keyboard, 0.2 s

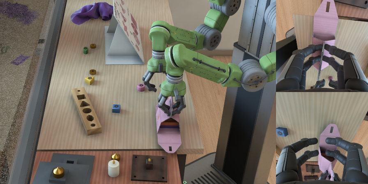R 118 1077 1581, 2 99 -17, 99 0 12, 17, tips 18 -17 130, 18 16 130, -18 16 130, -18 -16 130. L 162 1063 1424, -1 100 6, -99 0 -11, 0, tips 18 12 142, 18 -5 140, -18 -8 142, -18 7 142. Base. Camera 1175, 2 57 82, 100 -3 0

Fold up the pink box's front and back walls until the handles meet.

R> d3 f4 w7 L> x1 thumb 0 -1 -1 index 0 2 -1 middle 0 3 -2 ring 0 -2 -2
